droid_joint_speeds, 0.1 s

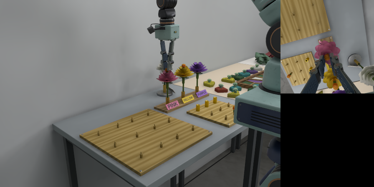R joints 8 35 1 88 -1 57 -97, 571 -73 198, 0 -1 -100, 100 0 0, 17. Torso joints 384. Base. Camera -254 817 475, 71 -62 -32, -67 -75 -4

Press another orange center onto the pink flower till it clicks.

[0.00, 0.05, 0.00, 0.00, 0.00, -0.05, 0.00, 0.94, -0.001, 0.000, 0.000, 0.00]
